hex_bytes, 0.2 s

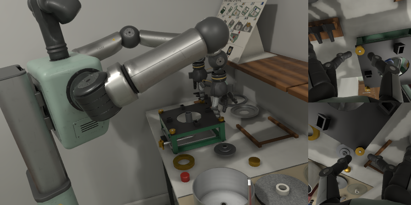R 211 498 972, -1 100 0, 65 1 76, 38, tips 0 -29 144, 23 102 129, 0 27 146, -23 100 131. L 165 500 1195, 0 100 0, -5 0 -100, 38, tips 0 29 145, 23 -103 129, 0 -27 146, -23 -100 131. Base. Camera 1448, -7 38 92, 99 17 0

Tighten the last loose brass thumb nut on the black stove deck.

800800800800800800B18800800800800800800800800800800800800800800800800800800B31800800800800800800800800800800800800800800800
